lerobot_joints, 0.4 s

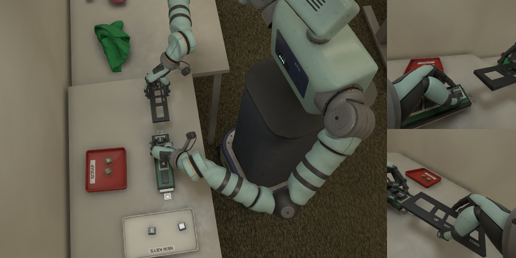R joints 55 61 -46 128 67 -93 123, 492 -146 81, 9 37 -92, 97 -25 0, 33, tips 12 9 104, 13 71 105, 5 38 53. L joints 46 30 -32 96 76 -61 63, 543 0 49, -18 -72 -67, -97 24 0, 11, tips 13 -22 104, 14 -53 106, 6 -37 52. Torso joints 219. Camera 627 492 1239, -15 -38 -91, -92 39 0
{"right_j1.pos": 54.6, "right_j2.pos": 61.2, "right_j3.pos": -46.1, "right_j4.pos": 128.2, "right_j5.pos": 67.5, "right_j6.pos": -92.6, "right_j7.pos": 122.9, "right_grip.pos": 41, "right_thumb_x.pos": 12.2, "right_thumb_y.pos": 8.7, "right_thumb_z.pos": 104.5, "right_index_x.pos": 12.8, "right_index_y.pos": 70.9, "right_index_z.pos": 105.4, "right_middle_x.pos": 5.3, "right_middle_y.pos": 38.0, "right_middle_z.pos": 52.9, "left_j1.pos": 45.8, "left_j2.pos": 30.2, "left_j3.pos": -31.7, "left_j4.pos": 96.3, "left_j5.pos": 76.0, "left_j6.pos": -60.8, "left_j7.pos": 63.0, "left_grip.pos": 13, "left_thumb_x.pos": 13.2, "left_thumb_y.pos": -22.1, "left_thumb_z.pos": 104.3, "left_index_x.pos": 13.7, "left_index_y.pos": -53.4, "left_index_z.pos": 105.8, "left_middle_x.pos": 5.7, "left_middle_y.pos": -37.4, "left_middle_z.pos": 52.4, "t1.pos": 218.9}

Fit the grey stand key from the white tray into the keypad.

{"right_j1.pos": 54.6, "right_j2.pos": 61.2, "right_j3.pos": -46.1, "right_j4.pos": 128.2, "right_j5.pos": 67.5, "right_j6.pos": -92.6, "right_j7.pos": 122.9, "right_grip.pos": 22, "right_thumb_x.pos": 14.3, "right_thumb_y.pos": 35.6, "right_thumb_z.pos": 99.6, "right_index_x.pos": 15.1, "right_index_y.pos": 44.3, "right_index_z.pos": 101.1, "right_middle_x.pos": 5.3, "right_middle_y.pos": 37.6, "right_middle_z.pos": 53.5, "left_j1.pos": 45.8, "left_j2.pos": 30.2, "left_j3.pos": -31.7, "left_j4.pos": 96.3, "left_j5.pos": 76.0, "left_j6.pos": -60.8, "left_j7.pos": 63.0, "left_grip.pos": 22, "left_thumb_x.pos": 13.2, "left_thumb_y.pos": -18.0, "left_thumb_z.pos": 104.3, "left_index_x.pos": 12.7, "left_index_y.pos": -60.3, "left_index_z.pos": 105.7, "left_middle_x.pos": 5.7, "left_middle_y.pos": -36.5, "left_middle_z.pos": 60.0, "t1.pos": 218.9}
